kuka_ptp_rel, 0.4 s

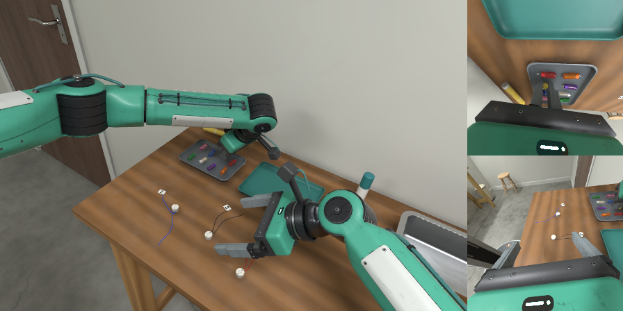R joints 63 50 -72 108 119 -55 121, 515 -80 107, -15 83 -54, 98 18 -1, 110. L joints 80 4 -90 49 60 -98 -55, 759 104 25, 9 46 -88, -98 19 0, 11. Torso joints 624. Camera 193 -258 578, 66 40 -64, 55 -83 5

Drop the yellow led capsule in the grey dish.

L: GRIP(25.5)
